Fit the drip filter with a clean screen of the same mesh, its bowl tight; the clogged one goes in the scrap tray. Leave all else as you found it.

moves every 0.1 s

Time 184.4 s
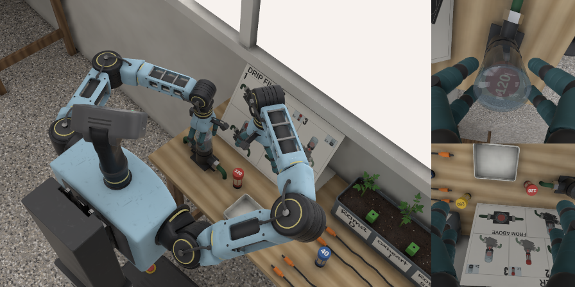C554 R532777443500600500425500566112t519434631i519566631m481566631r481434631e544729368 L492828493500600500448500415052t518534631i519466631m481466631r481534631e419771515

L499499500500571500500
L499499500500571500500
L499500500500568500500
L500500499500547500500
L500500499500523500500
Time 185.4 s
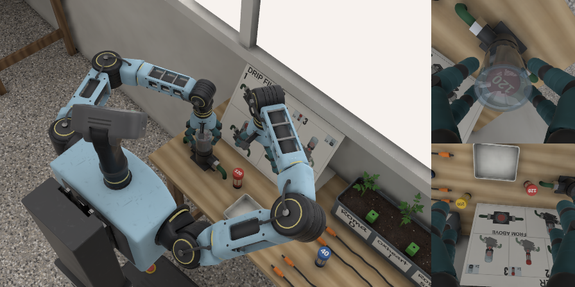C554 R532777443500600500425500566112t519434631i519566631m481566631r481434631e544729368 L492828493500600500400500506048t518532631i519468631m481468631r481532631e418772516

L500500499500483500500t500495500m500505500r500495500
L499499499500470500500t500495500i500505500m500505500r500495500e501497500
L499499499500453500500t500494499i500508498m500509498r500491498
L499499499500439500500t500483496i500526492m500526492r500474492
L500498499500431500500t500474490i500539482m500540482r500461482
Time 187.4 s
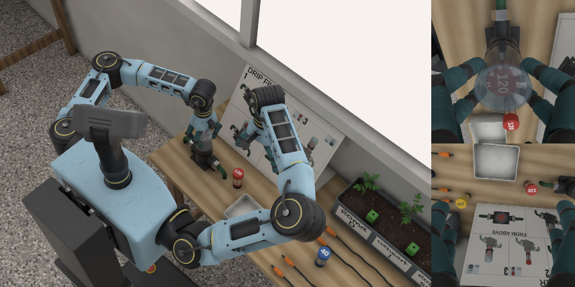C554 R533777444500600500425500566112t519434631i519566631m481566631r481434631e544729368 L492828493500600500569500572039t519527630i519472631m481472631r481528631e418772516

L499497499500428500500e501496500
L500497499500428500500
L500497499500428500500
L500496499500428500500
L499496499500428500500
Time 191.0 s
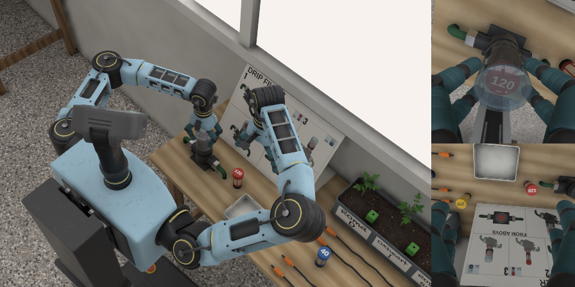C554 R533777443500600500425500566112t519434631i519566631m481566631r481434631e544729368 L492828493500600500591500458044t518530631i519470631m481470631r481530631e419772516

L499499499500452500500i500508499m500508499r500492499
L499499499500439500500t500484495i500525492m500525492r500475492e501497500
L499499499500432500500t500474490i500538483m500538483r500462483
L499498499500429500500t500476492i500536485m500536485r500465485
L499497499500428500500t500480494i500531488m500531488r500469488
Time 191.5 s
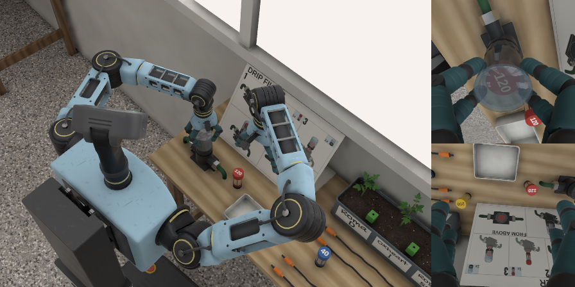C554 R533777444500600500425500566112t519434631i519566631m481566631r481434631e544729368 L492828493500600500594500535038t519527630i519473630m481473631r481527631e418771516

L499497499500428500500t500482494i500529489m500529489r500472489
L499497499500428500500t500484496i500526491m500526491r500474491
L499497499500428500500t499485496i500525492m500525492r500475492
L499497499500429500500i500524492m500524492r500476492
L499497499500429500500t499486496m500523492r500477492
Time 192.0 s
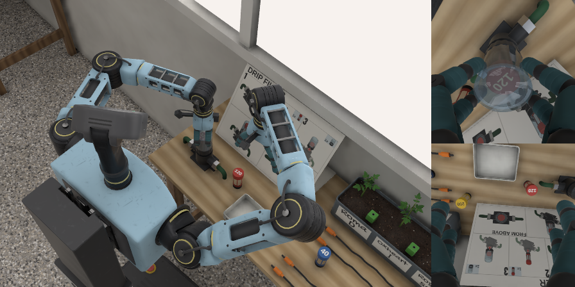C554 R533777444500600500425500566112t519434631i519566631m481566631r481434631e544729368 L492828493500600500498500600039t519527630i519472631m481473631r481527631e419772516

L499497499500428500500i500523493r500477493
L499496499500432500500m500523493
L499497499500453500500e500498500
L499499499500477500500
hold
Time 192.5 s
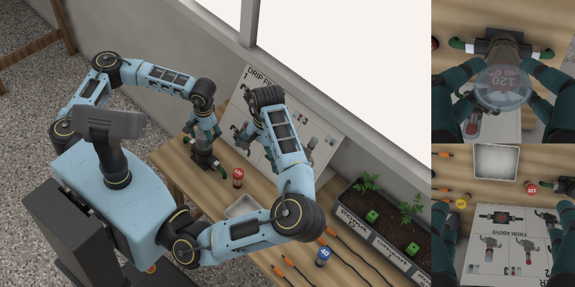C554 R532777443500600500425500566112t519434631i519566631m481566631r481434631e544728368 L492827493500600500423500564039t519527630i519472631m481473631r481527631e419772515

hold
hold
Rt500506500i500494500m500494500r500506500 L499490499
R497500501t500512500i500488500m500488500r500512500 L499479499
R493504506500498500500t500512500 L499464499
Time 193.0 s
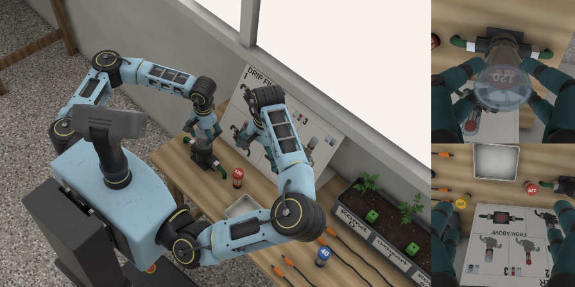C554 R532777444500600500425500566104t519440631i519561632m481561632r481439632e544728368 L492824493500600500423500563039t519527630i519472631m481473631r481527631e419771515

R487509513500495500500t500511500i500489500m500489500r500511500 L499453500
R479516525500492500500t500511500i500489500m500489500r500511500 L496446502
R471521535500489500500t500511500i500489500m500489500r500511500 L490447505
R465526541500487500500t500511500i500489500m500489500r500511500e490497548 L475459514
R462528544501486500500t500510500i500489500m500489500r500511500e487499551 L461474523
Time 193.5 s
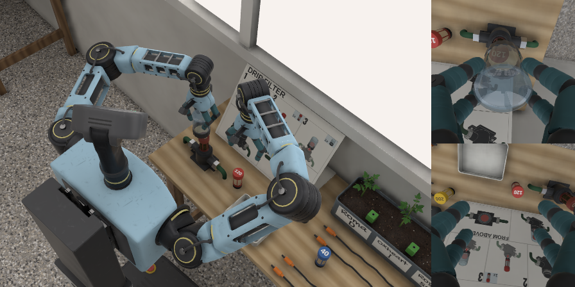C554 R523784455500600499417501556070t519458631i519544632m481544632r481456632e542727382 L489803495500600500423500563039t519527630i519472631m481473631r481527631e416762516

R461529545501486500500t500504500i500491500m500491500r500509500 L449487530
R460529546501486500500t500504500i500496500m500496500r500504500 L445495532
R461529546501485501500t500501499 L444499532
R461529545502485501500t500507499i500492499m500493499r500507499 L445500532
R462530544502485501500t500501500i500499500m500499500r500501500 L447500531
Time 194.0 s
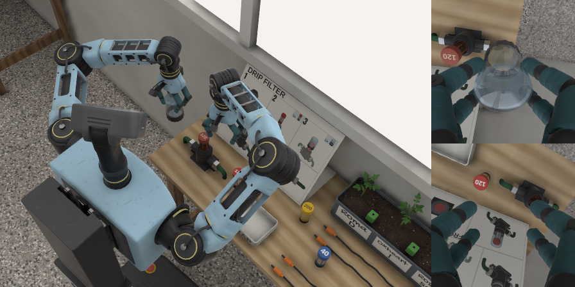C554 R506798476500600498407501536054t519465631i519536631m481536631r481464631e533731406 L465800509501600500423501563039t519527630i519472631m481473631r481527631e391764517

R464532543502485500500t500505500i500492499m500492499r500508499 L451500528
R468539538502485500500t500498500i500502500m500501500r500499500 L460500522
R474546530502485500500t500498500 L471500515
R483550518502486500500 L485499508
R492548509502489500500 L495499502
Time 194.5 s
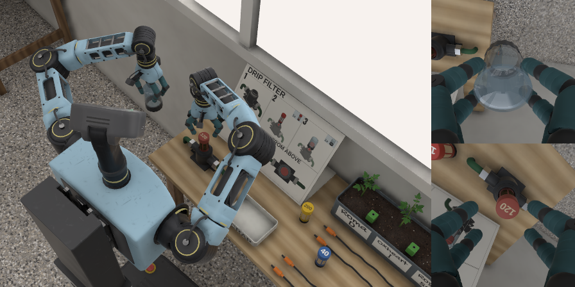C554 R493814492500600499401500516052t519466631i519534631m481534631r481466631e523743424 L449800519501600500423501563039t519527630i519472631m481473631r481527631e376765513

R498540502501493500500
R500530500 L500499498
R500517499501499500500
hold
hold
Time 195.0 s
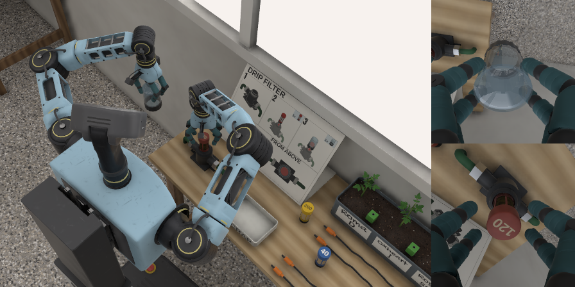C554 R492828493500600499400500508054t519465631i519535631m481534631r481466631e523749427 L449800519500600500423500563039t519527630i519472631m481473631r481527631e376766513

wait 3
L501499498
hold
hold
Li501523493m501523493r501477493
Li501523493m501523493r501477493
L500499498i501523493m501523493r501477493
Li501523493m501523493r501477493
R500500498t500512500i500488500m500488500r500512500 Li501523493m501523493r501477493
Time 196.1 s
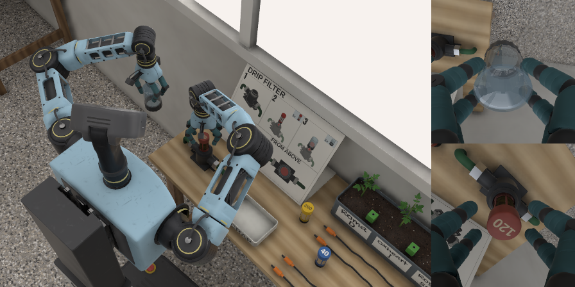C554 R492828493500600500400500508054t519465631i519535631m481534631r481466631e523749427 L449800519500600500423500563039t519527630i519472631m481473631r481527631e376765513

R499500498 Li501523493m501523493r501477493
R499501498t500512500i500488500m500488500r500512500 Li501523493m501523493r501477493
R499501499t500512500i500487500m500487500r500513500 Li501523493m501523493r501477493
Rt500503499i500495499m500496499r500504499 Li501523493m501523493r501477493
Rt500507497i500488496m500488496r500512496 Li501523493m501523493r501477493
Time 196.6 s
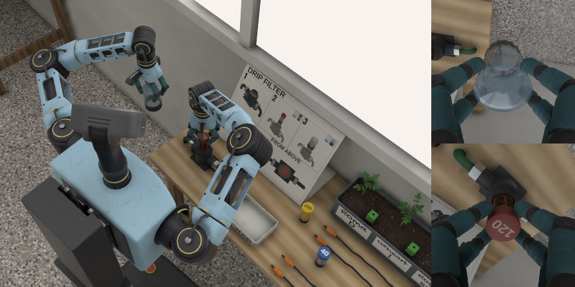C554 R492829493500600500400500508021t519482631i519519631m481519631r481481631e522749427 L449800519500600500423500563039t519527630i519472631m481473631r481527631e376765513

R500495498t500502500i500497499m500497499r500503499 Li501523493m501523493r501477493
R500487498t500507499i500490497m500489497r500511497 Li501523493m501523493r501477493
R502476495t500511497i500484494m500484494r500517494 Li501523493m502523493r502477493
R505466490t500513495i500481492m500480492r500520492 Li502523493m502523493r502477493
R512467478i500481492r500520492 Li502523493m502523493r502477493
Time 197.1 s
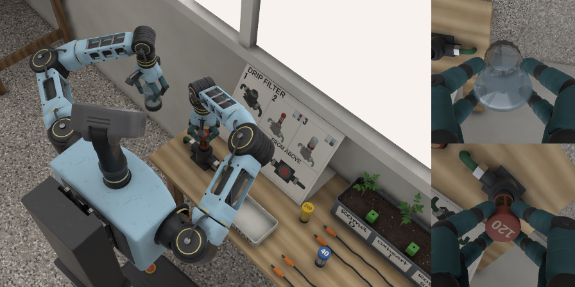C554 R492822492500600500400500508014t519485630i519516630m481515630r481484630e524745425 L449800519500600500423500563039t519527630i519472631m481473631r481527631e376765513

R521478465t500512495i500479491m500479491r500521491 Li502523493m502523493r502477493
R528491453m500480491 Li502523493m502523493r502477493
R532498448e532485457 Li502523493m502523493r502477493
R532499447t499512495 Li502523493m502523493r502477493
R532499447 Li502523493m502523493r502477493
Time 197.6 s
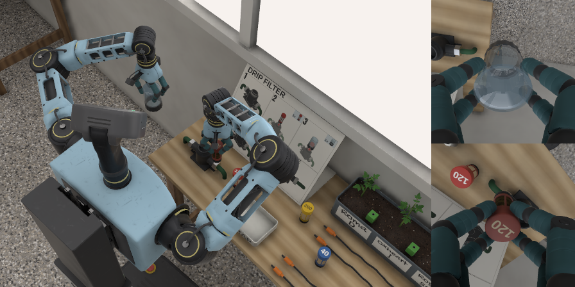C554 R504816474500600501400500508013t519485630i519515630m481514630r481485630e537737408 L449800519500600500423500563039t519527630i519472631m481473631r481527631e376766513

R531499447 Li502523493m502523493r502477493
R532500446 Li502523493m502523493r502477493
R532501446 Lt499486497i502523493m502523493r502477493
R532501446 Li502523493m502523493r502477493
R531505447 Li502523493m502523493r502477493
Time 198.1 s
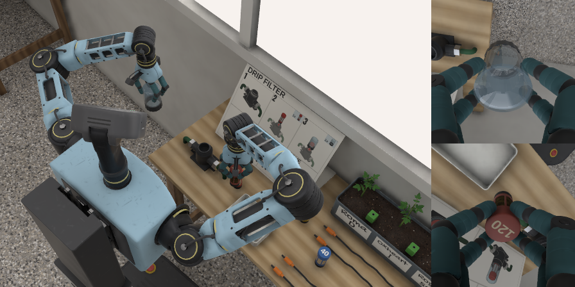C554 R518816451500600501400500508013t519485630i519515630m481515630r481485630e548737383 L449800519500600500423500563039t519528630i519472631m481473631r481527631e376766513

R530511448e517525444 Li502523493m502522493r502477493
R527521454e517537450 Li502522493m502522493r502478493
R522531462e515545460 Li502522493m502522493r502478493
R515535474e510537476 Li502522493m502522493r502478493
R508530485 Li502522493m502522493r502478493
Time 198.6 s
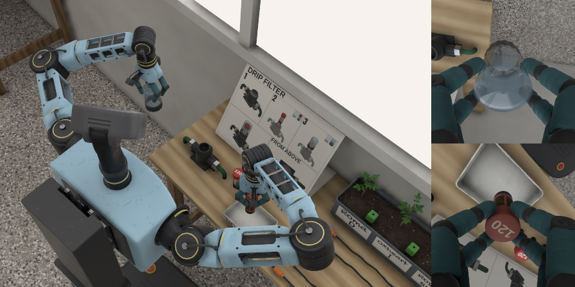C554 R530826432500600501400500508013t519485630i519515630m481515630r481485630e554752362 L449800519500600500423500563039t518528630i519472631m481472631r481527631e376766513

R503520493 Lt500487496i502522493m502522493r502478493
R500510497 Li502522493m502522493r502478493
Li502522493m502522493r502478493
Lt499486497i502523493m502522493r502477493
Li502524492m502524492r502476492
Lt499485496i502524492m502524492r502476492
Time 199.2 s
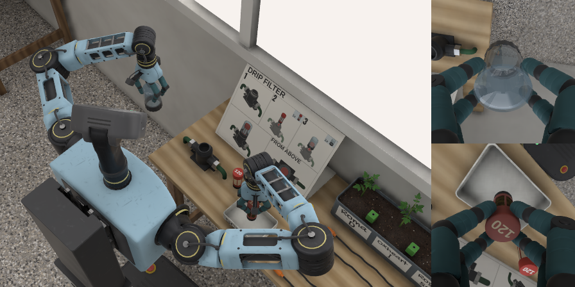C554 R531831431500600500400500508013t519485630i519515630m481515630r481485630e555754361 L449800519500600500423500563039t519528630i519472631m481473631r481527631e376766513

Li502524492m502524492r502476492
Li502524492m502523492r502477492
R499500500 Lt500486496i502523492m502523492r502477492
Li502523492m502523492r502477492
Li502523492m502523492r502477492
Li502523492m502523492r502477492
Li502523492m502523492r502477492
Li502523492m502523492r502477492
R499500499 Li502523492m502523492r502477492
R499506499e502508501 Li502523492m502523492r502477492
R499514499e503513503 Li502523492m502523492r502477492
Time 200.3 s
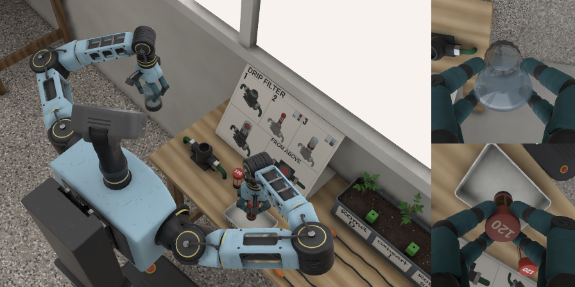C554 R530832431500600500400500508013t519485630i519515630m481515630r481485630e555755362 L449800519500600500423500563039t519527630i519472631m481473631r481527631e376766513

R500521499i501480491m501481491r501521490 Li502523492m502523492r502477492
R500524499 Li502523492m502523492r502477492
R500521499 Li502523492m502523492r502477492
R500516499 Li502523492m502523492r502477492
R499509499 Li502523492m502523492r502477492
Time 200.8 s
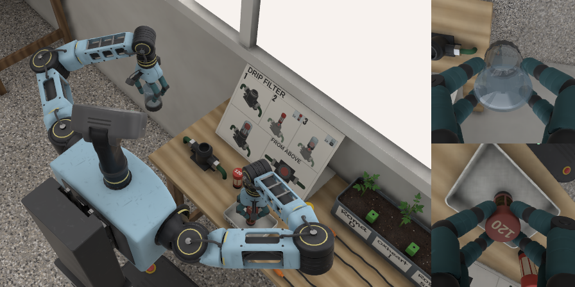C554 R530841431500600499400500508013t519485630i519515630m481515630r481485630e557760364 L449800519500600500423500563039t519527630i519472631m481473631r481527631e376766513

Ri501480491m501481491r501521490 Li502523492m502523492r502477492
Ri501480491m501481491r501521490 Li502523492m502523492r502477492
Ri501480491m501481491r501521490 Li502523492m502523492r502477492
Ri501480491m501481492r501521491 Li502523492m502523492r502477492
Rt499509496i501485494m501486494r501516493 Li502523492m502523492r502477492
Rt500503499i500495498m500495498r500505498 Li503523492m503523492r503477492
R500500499t500499500i500501500m500501500r500499500 Li503523492m503523492r503477492
R500499499t500497500i500503500m500503500r500497500 Li503523492m503523492r503477492
R500498499t500495500i500505500m500505500r500496500 Li503523492m503523492r503477492
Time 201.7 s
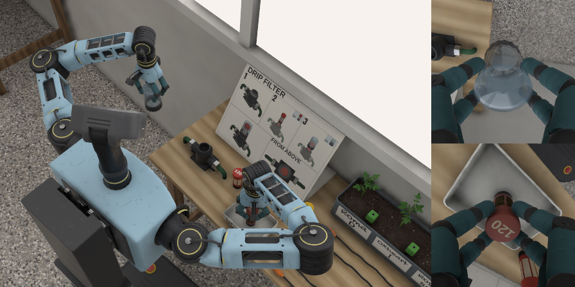C554 R530842431500600500400500508017t520484630i519517630m481516630r481483630e557760364 L449800519500600500423500563039t519527630i519472631m481473631r481527631e376766513

R499492499t499482500i500518500m500519500r500482500 Li503523492m503523492r503477492
R499484500t499478500i500520500m500521500r500479500 Li503523492m503523492r503477492
R497475507t499486500i500513500m500514500r500486500 Li503523492m503523492r503477492
R495471517t500496500i500505500 Li503523492m503523492r503477492
R491480532t500501501m500501501r500500501 Li503523492m503523492r503477492
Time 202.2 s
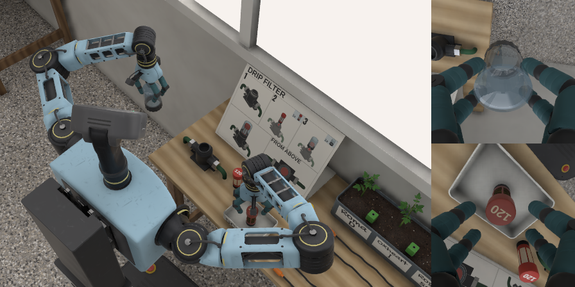C554 R530836432500600500400500508055t518463630i519535630m481535631r481465631e556757365 L449800519500600500423500563039t519527630i519472631m481473631r481527631e376766513

R487492544e497488551 Li503523492m503523492r503477492
R484501552r500501500 Li503523492m503523492r503477492
R484504554 Li503523492m503523492r503477492
R484504551 Li503523492m503523492r503477492
R486503545 Li503523492m503523492r503477492
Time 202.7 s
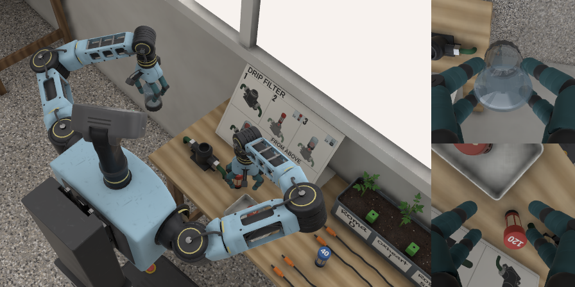C554 R524834456500600499400500508054t519465631i519535631m481536631r481465631e553754390 L449800519500600500423500563039t519527630i519472631m481473631r481527631e376766513

R489502535 Li503523492m503523492r503477492
R492502524 Li503523492m503523492r503477492
R496501513 Li503523492m503523492r503477492
Li503523492m503523492r503477492
Li503523492m503523492r503477492
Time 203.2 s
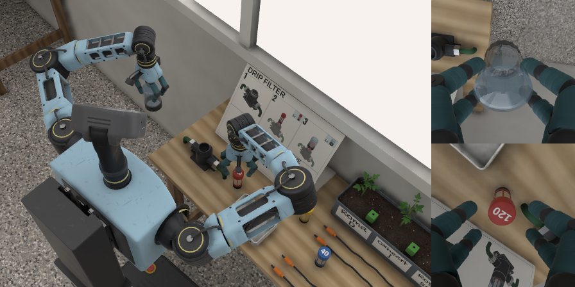C554 R520834466500600499400500508054t519465631i519535631m481536631r481465631e550756400 L449800519500600500423500563039t519527630i519472631m481473631r481527631e376766513

Li503523492m503523492r503477492
Li503523492m503523492r503477492
Li503523492m503523492r503477492
Li503523492m503523492r503477492
Li503523492m503523492r503477492
R501500498 Li503523492m503523492r503477492
Li503523492m503523492r503477492
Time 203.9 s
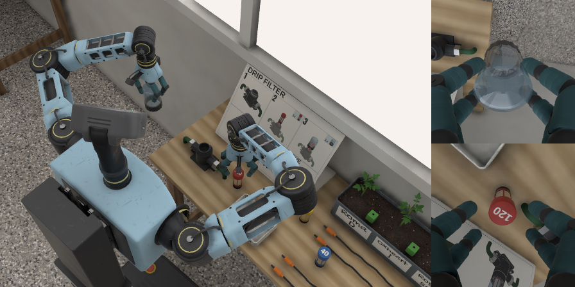C554 R520834466500600500400500508054t519465631i519535631m481536631r481465631e550756399 L449800519500600500423500563039t519527630i519472631m481473631r481527631e376766513

Li503523492m503523492r503477492
Li503523492m503523492r503477492
Li503523492m503523492r503477492
Li503523492m503523492r503477492
R500504499 Li503523492m503523492r503477492
R500511500 Li503523492m503523492r503477492
R500517500 Lt499486497i503523493m503523493r503477492
R499519500 Li503523493m504523493r503477492
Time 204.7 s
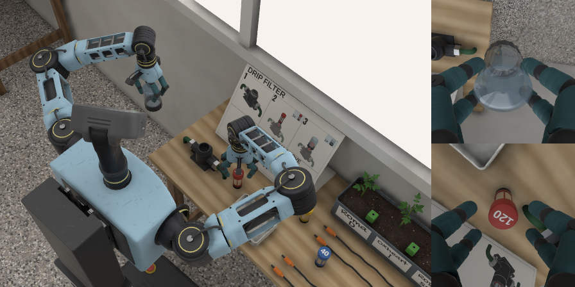C554 R520838467500600500400500508054t519465631i519535631m481536631r481465631e550757400 L449800519500600500423500563039t519527630i519472631m481473631r481527631e376766513

R499515499 Li504523492m504523492r504477492
R500508498 Li504523492m504523492r504477492
Li504523493m504523493r504477493
Li504523493m504522493r504477493
Li504523493m504522493r504477493
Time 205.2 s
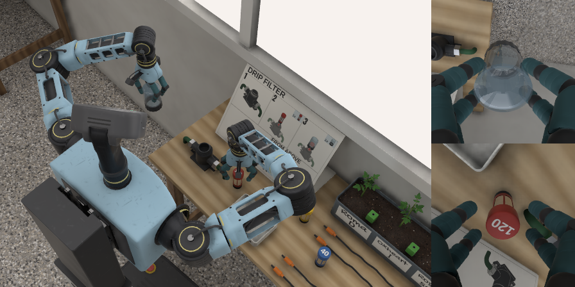C554 R520842466500600500400500508054t519465631i519535631m481536631r481465631e550759401 L449800519500600500423500563039t519528630i519472631m481473631r481527631e376766513

Li504522493m504522493r504477493
R500500499t500512500i500488501m500488500r500512500 Lt499486497i504522493m504522493r504478493
Li504522493m504522493r504478493
R500501499t500512500i500488500m500488499r500512500 Li504522493m504522493r504478493
R500501499t500512500i500487500m500487499r500512500 Lt499487497i504522493m504522493r504478493
R500501499t500503499i500496499m500495499r500504499 Li504522493m504521493r504478492
